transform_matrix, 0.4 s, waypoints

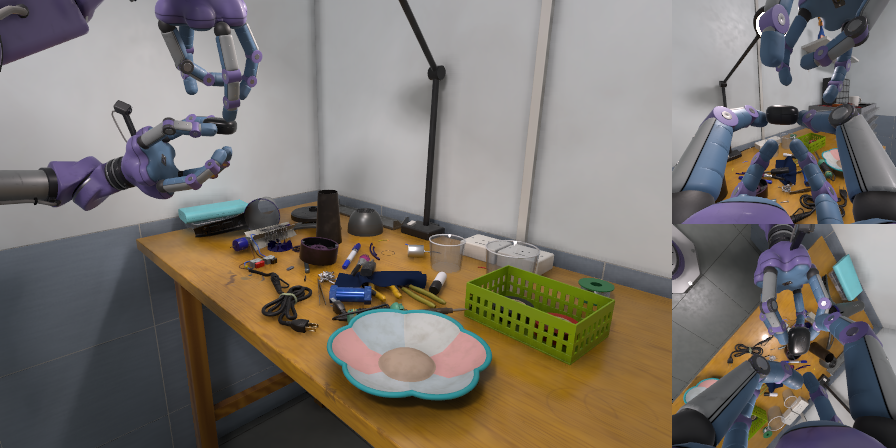R 759 -64 352, 21 24 -95, 94 -31 13, 14, tips 0 21 150, 74 0 186, 0 55 179, -60 0 187. L 793 -32 265, 46 -84 27, -72 -18 66, 43, tips 0 36 179, 39 -5 179, 0 -26 175, -25 0 175. Camera 242 -645 351, 80 52 -29, 54 -84 -2
right matrix: 0.261 0.942 0.210 0.759 0.920 -0.309 0.243 -0.064 0.294 0.129 -0.947 0.352; gripper: 0.014; thumb: 0.000 0.021 0.150; index: 0.074 0.000 0.186; middle: 0.000 0.055 0.179; ring: -0.060 0.000 0.187
left matrix: 0.512 -0.725 0.462 0.793 0.504 -0.182 -0.844 -0.032 0.695 0.665 0.272 0.265; gripper: 0.043; thumb: 0.000 0.036 0.179; index: 0.039 -0.005 0.179; middle: 0.000 -0.026 0.175; ring: -0.025 0.000 0.175

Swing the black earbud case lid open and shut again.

right gripper: 0.026; thumb: 0.000 0.010 0.159; index: 0.067 0.000 0.184; ring: -0.040 0.000 0.183
left matrix: 0.512 -0.725 0.462 0.793 0.504 -0.182 -0.844 -0.032 0.695 0.665 0.273 0.265; gripper: 0.031; thumb: 0.000 0.029 0.176; index: 0.030 0.005 0.176; middle: 0.000 -0.030 0.176; ring: -0.029 0.000 0.176
